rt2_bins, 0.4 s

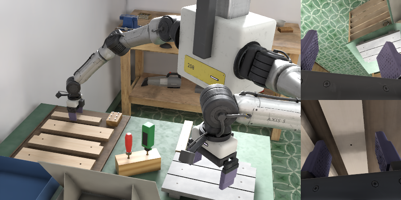R 289 -700 43, 0 0 -100, -76 -65 0, 70. L 461 410 521, 0 0 -100, 0 -100 0, 94. Base. Camera 979 855 1088, -53 -69 -50, -80 60 2

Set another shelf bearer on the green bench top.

0 128 128 116 128 128 128 65 128 128 128 128 128 128 0 128 128 128
